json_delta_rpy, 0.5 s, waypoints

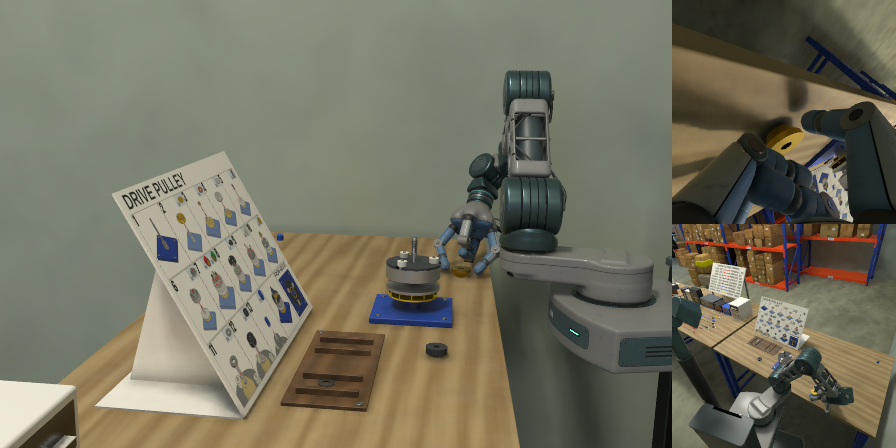R 286 -262 22, 38 59 -71, 39 60 70, 0, tips 0 21 128, 36 0 157, 0 -19 96, -37 0 157. Base. Camera 776 1394 473, -12 -97 -21, -99 12 1

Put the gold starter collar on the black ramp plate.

{"arm": {"position": {"x": 1.5, "y": 1.3, "z": -3.0}, "rotation": {"roll": -0.1, "pitch": 0.1, "yaw": 0.0}, "thumb": {"thumb_x": 0.0, "thumb_y": 7.2, "thumb_z": -7.6}, "index": {"index_x": 0.1, "index_y": 0.0, "index_z": -0.1}, "middle": {"middle_x": 0.0, "middle_y": -3.7, "middle_z": -1.7}, "ring": {"ring_x": 0.2, "ring_y": 0.0, "ring_z": -0.2}}}
